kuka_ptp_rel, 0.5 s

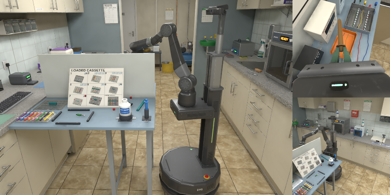R joints 39 31 75 38 50 109, 559 -335 1074, 64 8 -76, 21 -98 7, 13. Torso joints 455. Base. Camera 588 1570 1555, -11 -92 -37, -99 13 -2

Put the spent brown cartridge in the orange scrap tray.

PTP_REL {A1 -0.24, A2 6.56, A3 0.26, A4 4.66, A5 -7.03, A6 1.49}
GRIP(7.0)
